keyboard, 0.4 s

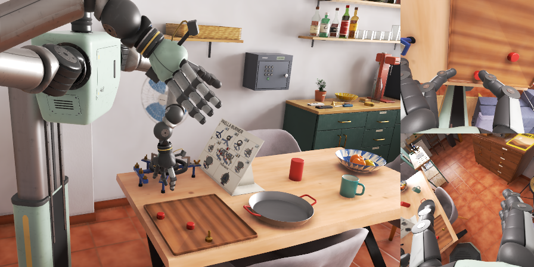R 32 148 760, 80 60 1, -13 19 -97, 126, tips 0 -75 145, 23 74 147, 0 74 147, -23 74 147. L -93 667 1424, 13 99 -1, 49 -8 -87, 43, tips 0 31 145, 23 -103 129, 0 -29 147, -23 -99 132. Base. Camera 789, 2 29 96, 100 -6 0

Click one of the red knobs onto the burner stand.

R> s1 L> a18 f27 s54 i3 e16 l3
